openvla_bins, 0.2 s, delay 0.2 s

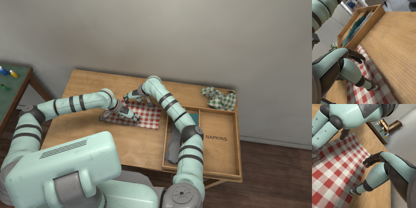R -117 -6 1067, -4 47 88, -99 -14 3, 68, tips 12 -1 104, 18 80 105, 3 80 105. L -136 83 1019, -2 47 88, -99 -13 4, 68, tips 12 1 105, 18 -80 106, 3 -80 105. Base. Camera 985, 3 -47 -88

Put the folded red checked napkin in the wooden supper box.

128 131 134 128 128 128 221 128 128 128 128 128 128 128 128 128 128 131 134 128 128 128 219 128 128 128 128 128 128 128 128 128 128 128 128
